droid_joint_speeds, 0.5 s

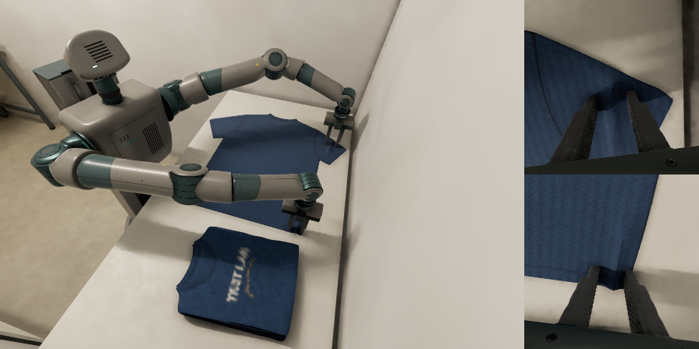R joints 97 -17 -117 28 -62 83 -65, 741 121 14, 0 0 -100, 96 29 0, 34. L joints -66 130 34 53 126 -72 -84, 663 647 14, 0 0 -100, 96 29 0, 40. Torso joints 554. Base. Camera 853 -333 839, -33 56 -76, 83 55 4

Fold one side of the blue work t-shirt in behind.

[0.05, 0.07, 0.00, 0.21, 0.00, -0.05, 0.11, 0.86, 0.09, -0.03, -0.10, 0.12, 0.01, 0.06, 0.04, 0.85, -0.001, 0.000, 0.000, 0.000]
